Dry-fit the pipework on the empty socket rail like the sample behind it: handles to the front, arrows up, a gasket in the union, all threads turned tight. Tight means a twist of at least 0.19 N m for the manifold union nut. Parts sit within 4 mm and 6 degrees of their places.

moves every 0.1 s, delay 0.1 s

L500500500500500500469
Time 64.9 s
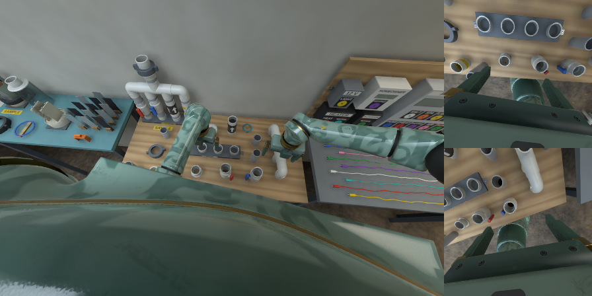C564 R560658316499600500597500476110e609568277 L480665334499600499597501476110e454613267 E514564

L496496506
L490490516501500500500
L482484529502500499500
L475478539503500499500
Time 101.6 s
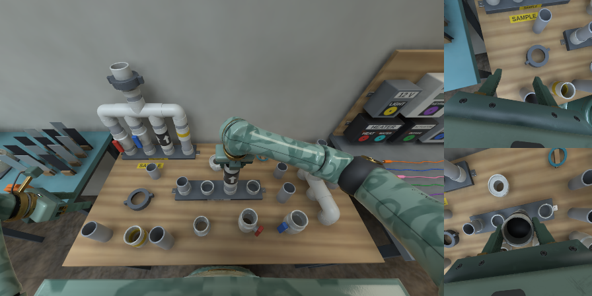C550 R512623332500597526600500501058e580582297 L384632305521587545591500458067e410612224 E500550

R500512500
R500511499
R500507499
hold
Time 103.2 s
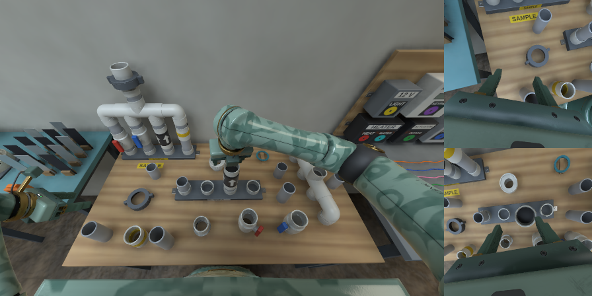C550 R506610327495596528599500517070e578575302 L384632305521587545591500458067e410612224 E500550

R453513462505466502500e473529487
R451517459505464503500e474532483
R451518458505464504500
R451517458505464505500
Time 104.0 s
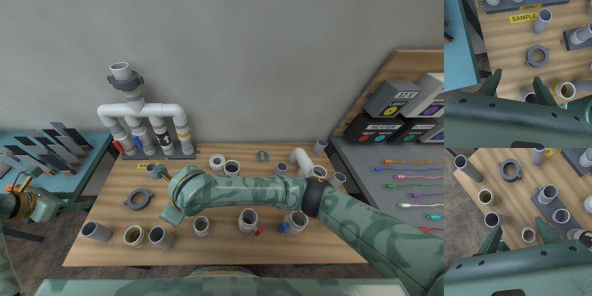C550 R465623293459590517537500593070e557593291 L384632305521587545591500458067e410612224 E500550

R462515465501471505500
R474516475500480504500
R486516486500489503500
R495511495500495502500
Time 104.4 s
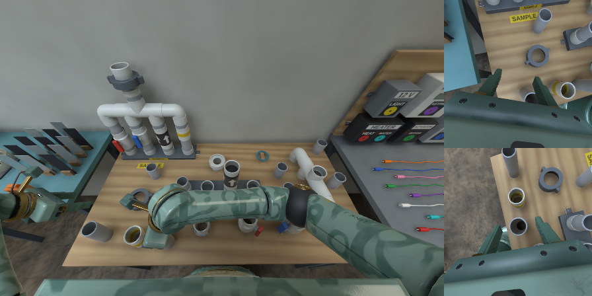C550 R451630280451587501502499600070e549596287 L384632305521587545591500458067e410612224 E500550

hold
hold
hold
R499510500
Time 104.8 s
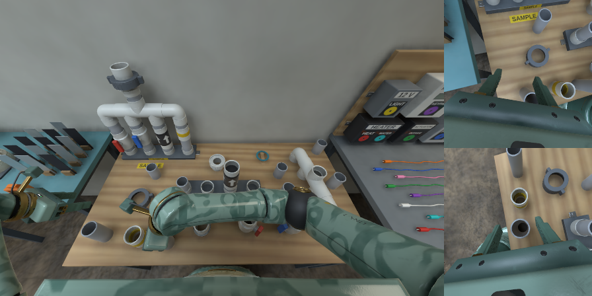C550 R450632280450586500499499600070e548597286 L384632305521587545591500458067e410612224 E500550

R498520499
R498525499
R499525500
R501523501
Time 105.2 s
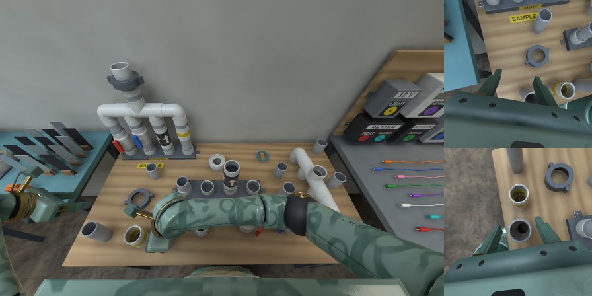C550 R449640279450587500499500600070e548599283 L384632305521587545591500458067e410612224 E500550

R501520500
R501511499
R500504500500501500463
R500500500
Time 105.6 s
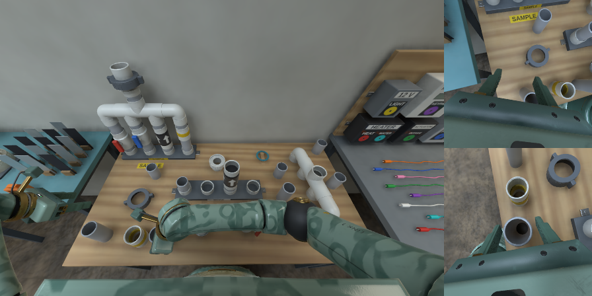C550 R450647279450587500499500600070e549601281 L384632305521587545591500458067e410612224 E500550

hold
hold
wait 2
R500497500
R501486500
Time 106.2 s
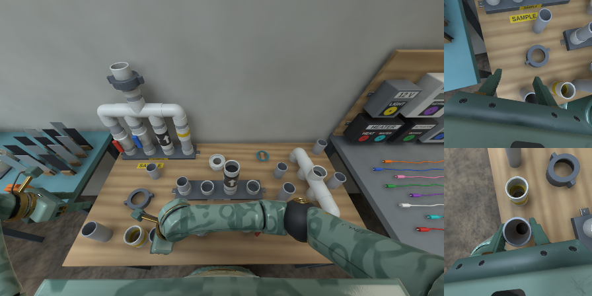C550 R450647279450587500500500600047e549601281 L384632305521587545591500458067e410612224 E500550

R503473501
R513465508500504500500
R525463515500509500500
R535462522499512500500
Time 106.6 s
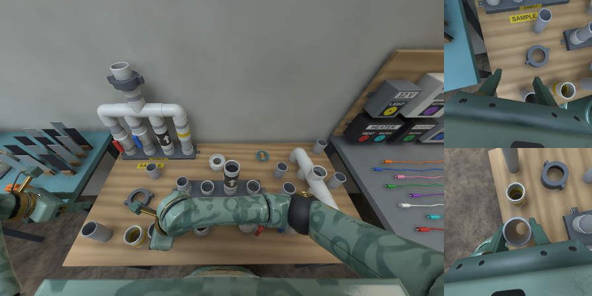C550 R453636282450586502504500600047e551599284 L384632305521587545591500458067e410612224 E500550

R540462525499514500500
R542462527500515499500
R542462527500515499500
R543462527500515500500
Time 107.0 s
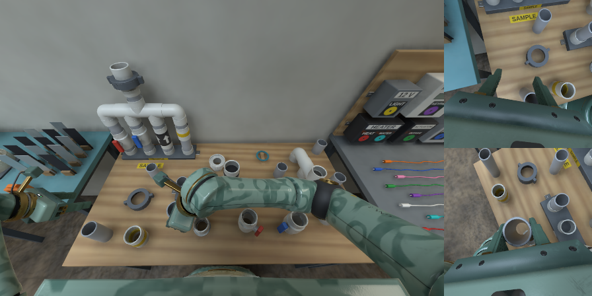C550 R470620292451587512524500597047e563594290 L384632305521587545591500458067e410612224 E500550

R543462527500515500500
R544462527500515500500
R543461527500516499500
R542463527500515499500e531470510
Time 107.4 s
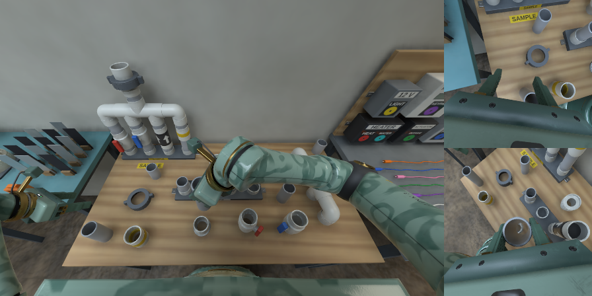C550 R488604303455586522544500590047e577584296 L384632305521587545591500458067e410612224 E500550

R541466526500515500500
R544478527500515500500
R548488530500517500500
R551496532500518500500
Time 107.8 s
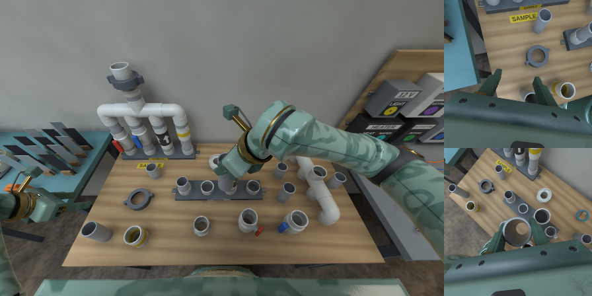C550 R506592314461587532563500578047e592573298 L384632305521587545591500458067e410612224 E500550

R553499533500519500500e537495479
R551502531500518500500
R546507528500516500500
R535520521500512500500
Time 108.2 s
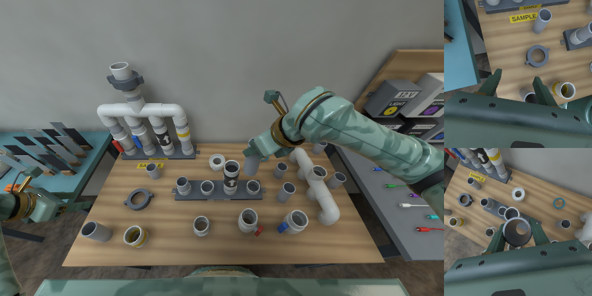C550 R527592328470587540581500559047e607570290 L384632305521587545591500458067e410612224 E500550

R523534514500508499500
R511547507500504499500
R503556502
R500557500501500500500
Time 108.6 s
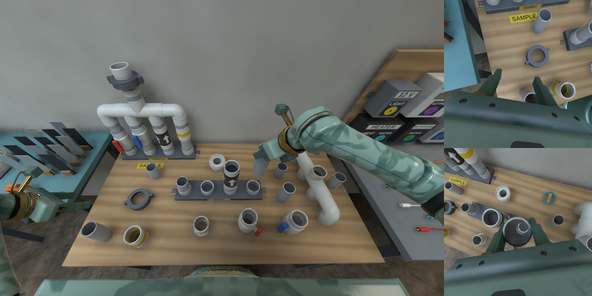C550 R536608333475587543586500551047e613576281 L384632305521587545591500458067e410612224 E500550

R500553499
R499541499
R499528499
R499514499
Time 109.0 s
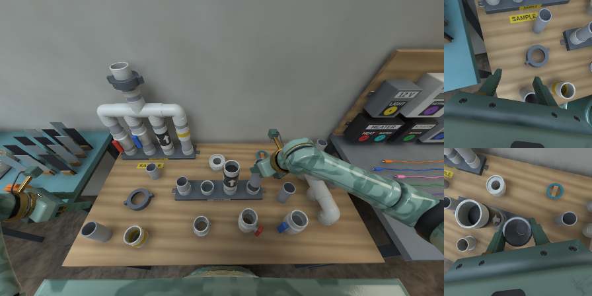C550 R536628333475587543586499551047e612586274 L384632305521587545591500458067e410612224 E500550

hold
R499500499
hold
hold
R500506499501500500500
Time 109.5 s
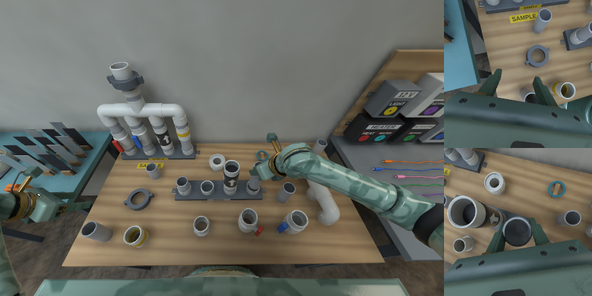C550 R536631333475587543586500551047e611587272 L384632305521587545591500458067e410612224 E500550

R499513499502500501500
R499516499
R500514499
R500514499
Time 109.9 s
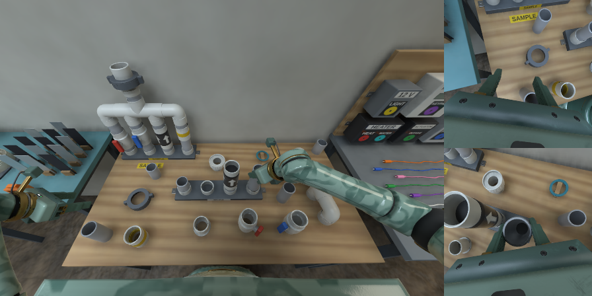C550 R535636333474586545586499551047e611589271 L384632305521587545591500458067e410612224 E500550

R500514499
R500514500
R500512500
R500507499
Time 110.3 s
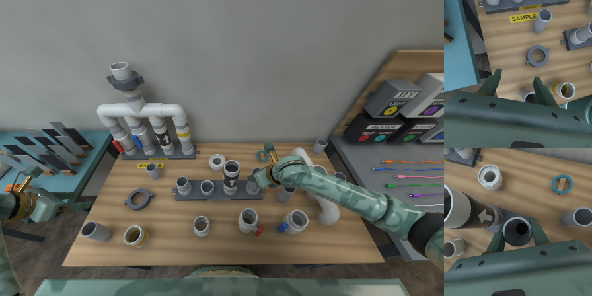C550 R535642333474586545586499551047e610591269 L384632305521587545591500458067e410612224 E500550

hold
hold
hold
R501504499500500500519
R501503500
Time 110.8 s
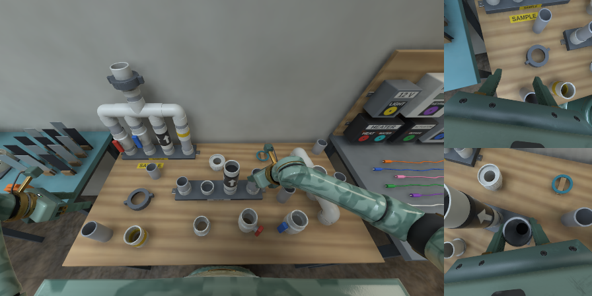C550 R535642333474586545586499551047e610592269 L384632305521587545591500458067e410612224 E500550

hold
R500495500
R500483499
R501470499
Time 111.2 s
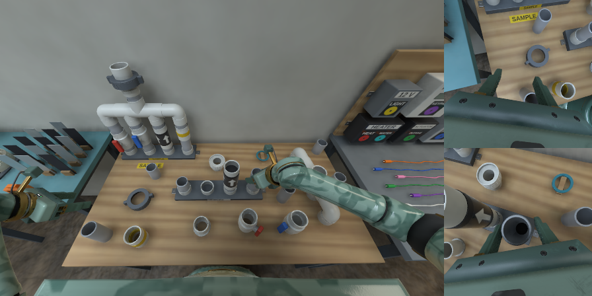C550 R535643332474586545586499551066e610592268 L384632305521587545591500458067e410612224 E500550

R504459499498500499500
R509457497495500498504
R522466492490500494500
R536482488485500491500
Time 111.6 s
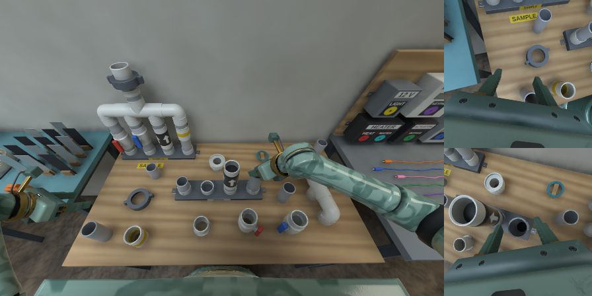C550 R537627332475587543586499551070e613586272 L384632305521587545591500458067e410612224 E500550

R545505486482500490500
R548523485480500489500
R546533484480500489500
R543533485482500489500
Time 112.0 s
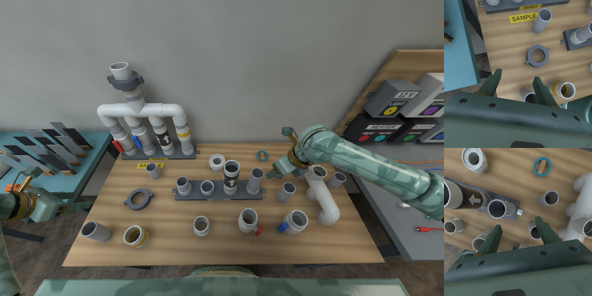C550 R554628326488597520586500551070e619577273 L384632305521587545591500458067e410612224 E500550

R532528489487500492500
R519521494492501495500
R508511497
R502504499499500499500
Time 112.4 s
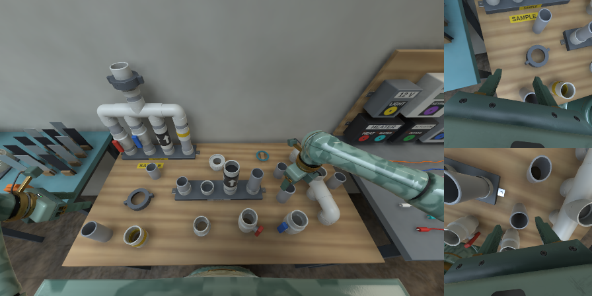C550 R568639322499600501586500551070e620576272 L384632305521587545591500458067e410612224 E500550

hold
hold
R499508499
R499518498
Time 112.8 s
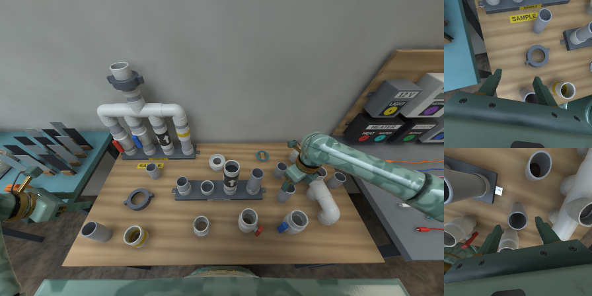C550 R568641321500600500586500551070e620577272 L384632305521587545591500458067e410612224 E500550

R499524498
R500525500
R500523500
R500519500
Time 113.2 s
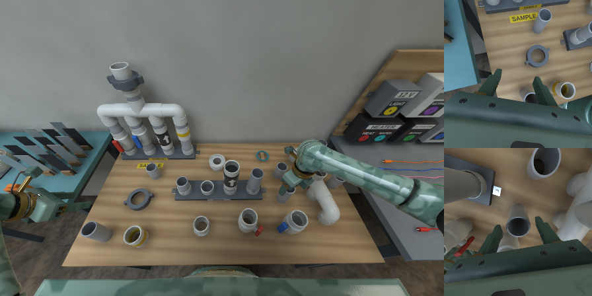C550 R568650321500600499586500551070e617581271 L384632305521587545591500458067e410612224 E500550

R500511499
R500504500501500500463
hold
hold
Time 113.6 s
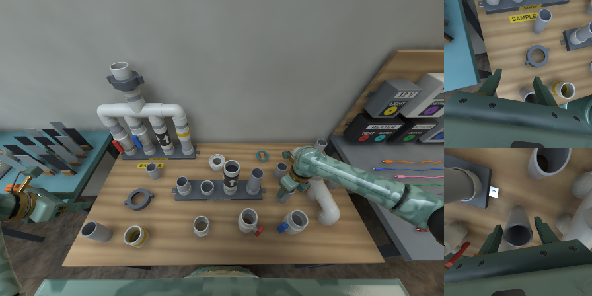C550 R568655321500600500586500551052e616583270 L384632305521587545591500458067e410612224 E500550

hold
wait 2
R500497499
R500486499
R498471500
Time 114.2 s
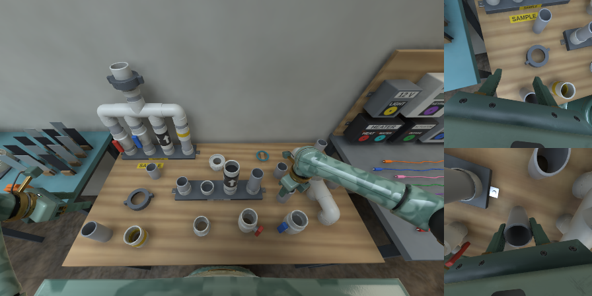C550 R568654321500600500586500551047e616583270 L384632305521587545591500458067e410612224 E500550

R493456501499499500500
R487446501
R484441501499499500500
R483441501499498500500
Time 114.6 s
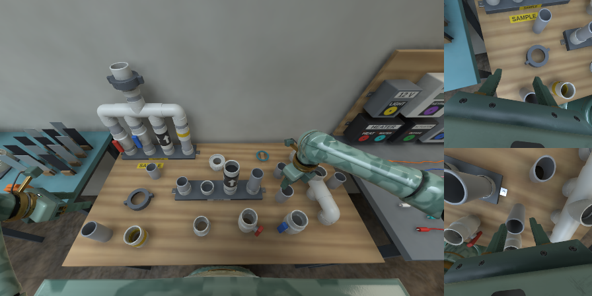C550 R564635321500600500586500551048e619577274 L384632305521587545591500458067e410612224 E500550

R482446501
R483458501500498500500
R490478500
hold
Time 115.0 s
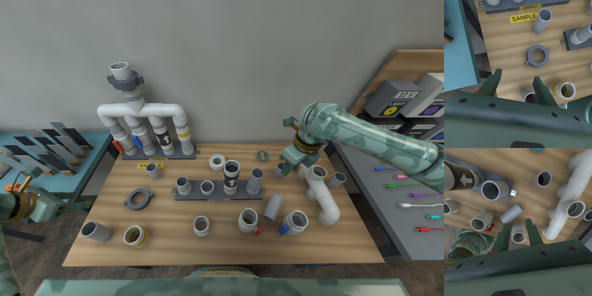C550 R558615322500600501584499554033e618567282 L384632305521587545591500458067e410612224 E500550

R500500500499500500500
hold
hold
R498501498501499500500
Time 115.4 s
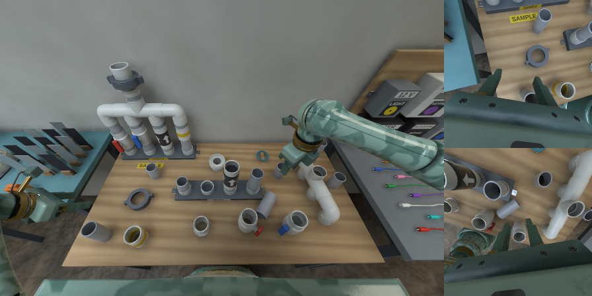C550 R557615322500600500584500554033e617566283 L384632305521587545591500458067e410612224 E500550

R491506492504491503500
R481513485507482506540
R470520476510472510540
R462525469512465514540
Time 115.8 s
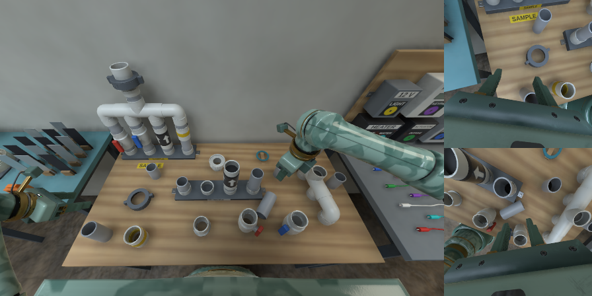C550 R552619318494600506573500568051e617570280 L384632305521587545591500458067e410612224 E500550

R459527465512462517513
R458526463510462518500
R459524464507464518500
R463522468504468517500
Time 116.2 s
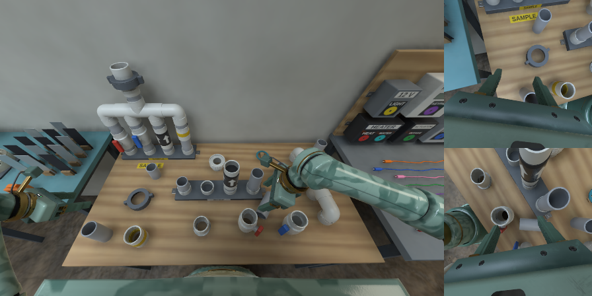C550 R534630303466593509527500596079e618583268 L384632305521587545591500458067e410612224 E500550

R474521476502476512500
R485518485501486508500
R493511493500494504500
hold
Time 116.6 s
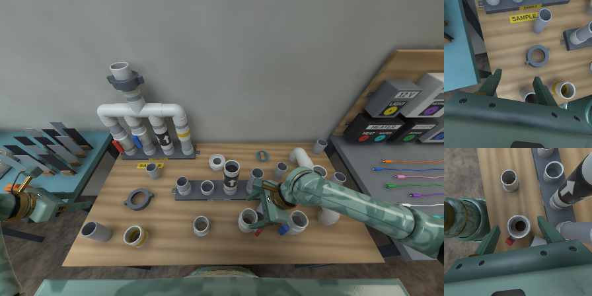C550 R525638295450587499498500600079e616589262 L384632305521587545591500458067e410612224 E500550

hold
R500500500500500500500
hold
R500501500
R499507498
R498515497
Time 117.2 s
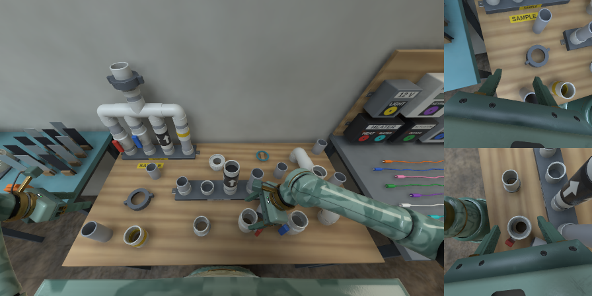C550 R525639294450587498497500600079e616590262 L384632305521587545591500458067e410612224 E500550

R499521497
R499523499
R500520500
R500516500
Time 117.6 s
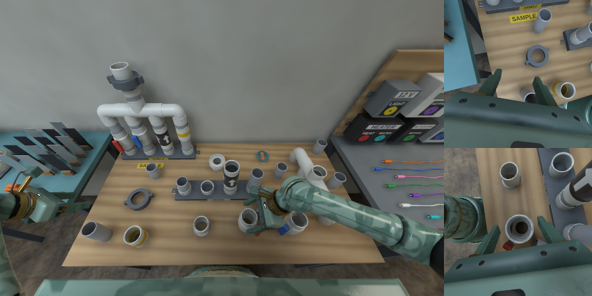C550 R524648294450586498497500600079e614593260 L384632305521587545591500458067e410612224 E500550

R501510500
R500503500500500500463
hold
hold
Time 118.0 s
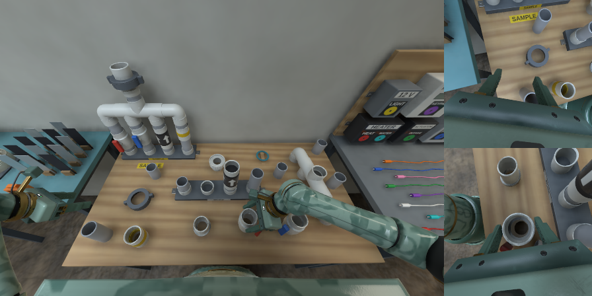C550 R524651294450586498497500600056e613594258 L384632305521587545591500458067e410612224 E500550

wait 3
R500497500
R500487500
R497474501500501500500
R487466507500505500500
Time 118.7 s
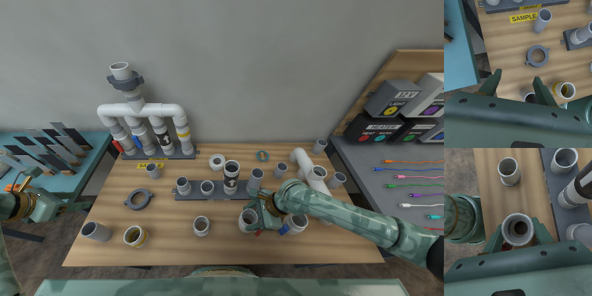C550 R524649293450587498497500600057e613594259 L384632305521587545591500458067e410612224 E500550

R475463514500509500500e483505520
R464462520500512500500
R459463523500514500500
R458469524500515501500
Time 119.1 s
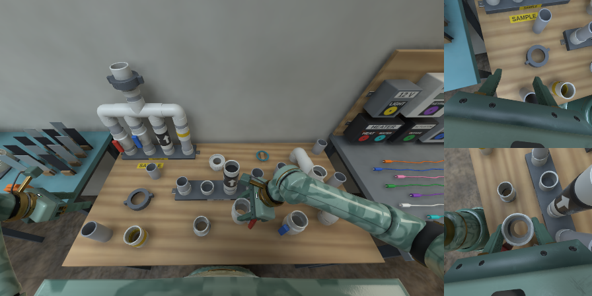C550 R515635299451587504508500600057e607595267 L384632305521587545591500458067e410612224 E500550

R458475524500515501500
R454480527500516501500
R450484529500517500500
R449486529500518500500
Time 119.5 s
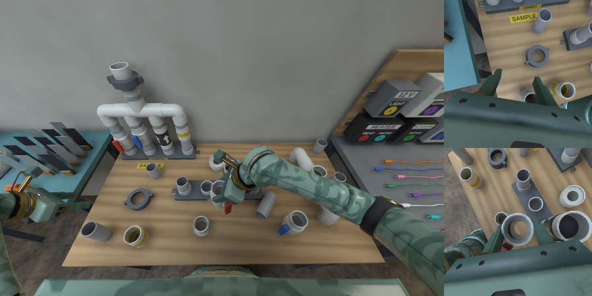C550 R496624310452587515530500595057e588596281 L384631305521587545591500458067e410612224 E500550

R449486529500519500500e440497518
R450487529500519500500e439494513
R452488528500518501500
R458491525500516501500
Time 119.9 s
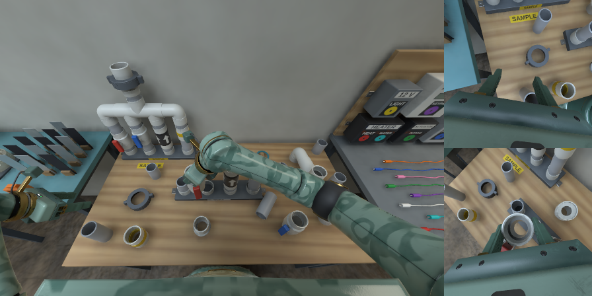C550 R475619323459587527555500584057e563594290 L384632305521587545591500458067e410612224 E500550

R466496520500513500500
R478505514501508500500
R488512508501505501500
R496510503
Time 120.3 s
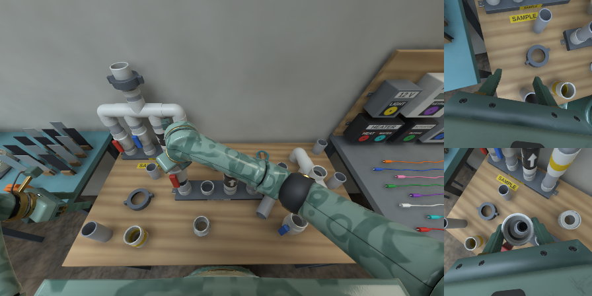C550 R460618332465587535569500572057e545590292 L384632305521587545591500458067e410612224 E500550

hold
hold
hold
hold
R503506498
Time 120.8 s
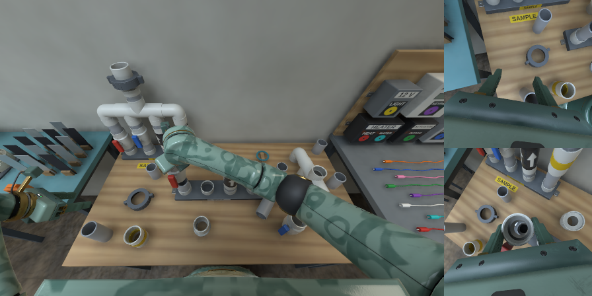C550 R459621333464586536571500571057e544590291 L384632305521587545591500458067e410612224 E500550

R504512496
R505515496501500501500
R504515496
R503515498
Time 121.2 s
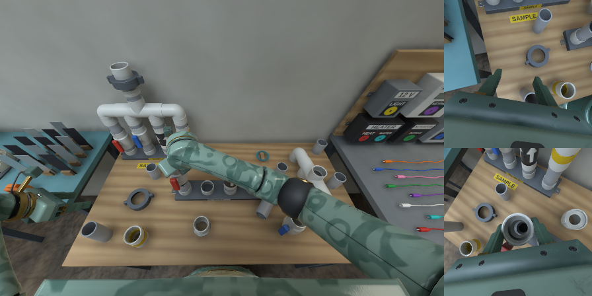C550 R460625332464586536571500571057e546592290 L384632305521587545591500458067e410612224 E500550

R501514499
R500513500
R500513499
R501512499
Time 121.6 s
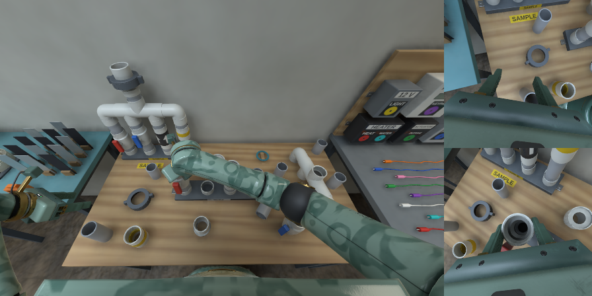C550 R461631331464586536571500571057e548595288 L384632305521587545591500458067e410612224 E500550

R501511499
R500506500
R500502499500500500500
hold
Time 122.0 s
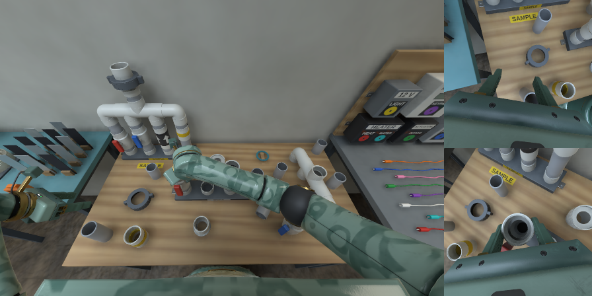C550 R460635331464586537571500571057e548596287 L384632305521587545591500458067e410612224 E500550

hold
R501502500500500500518
R500501500
R500500500
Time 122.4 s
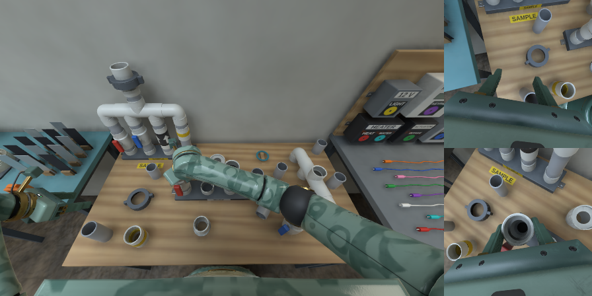C550 R461636331464586537571499571065e548596287 L384632305521587545591500458067e410612224 E500550

R500495500
R501485500
R500476499500500500494
R500473499
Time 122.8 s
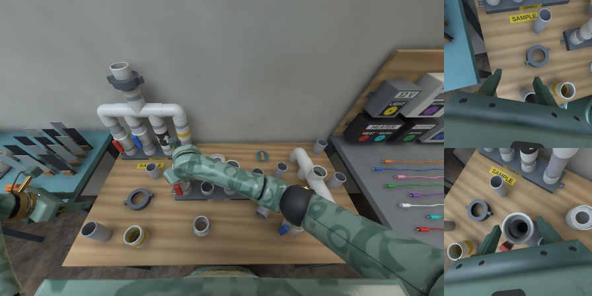C550 R461633331464586537571499571075e548595287 L384632305521587545591500458067e410612224 E500550

R500478499
R500486500
hold
hold
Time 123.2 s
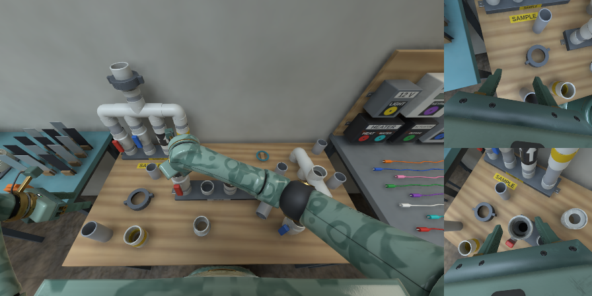C550 R461624331464586537571499571069e547593289 L384632305521587545591500458067e410612224 E500550

hold
hold
hold
R500497500 L500497500e487490489
R500490500e498495493 L500490500e465468471
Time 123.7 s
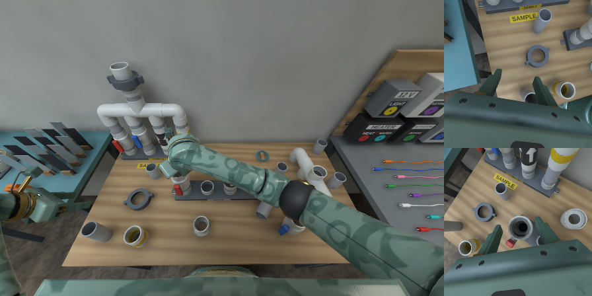C550 R460624331464586537571499571069e547593289 L384632305521587545591500458067e410612224 E500550

R500480499e494490487 L499481499e451446463
R500475498e492486485 L500475498501500500500e450435468
R500473499e491485485 L500472499e455432476
R501477500e492485485 L501476500e463438485
